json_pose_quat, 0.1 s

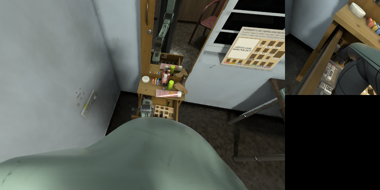R 518 101 38, -6 3 -100, 100 5 -6, 115, tips 19 -18 145, 27 129 148, 5 131 147, -17 132 143. Base. Camera 96 17 1005, 50 13 -86, 25 -97 0
{"arm": {"position": [0.518, 0.101, 0.038], "rotation": [0.030, -0.690, -0.723, 0.011], "gripper": 0.115, "thumb": [0.019, -0.018, 0.145], "index": [0.027, 0.129, 0.148], "middle": [0.005, 0.131, 0.147], "ring": [-0.017, 0.132, 0.143]}, "base": [0.000, 0.000, 0.000]}

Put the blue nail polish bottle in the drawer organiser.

{"arm": {"position": [0.517, 0.096, 0.053], "rotation": [0.024, -0.690, -0.723, 0.010], "thumb": [0.020, -0.018, 0.145], "index": [0.027, 0.133, 0.145], "ring": [-0.017, 0.132, 0.142]}}
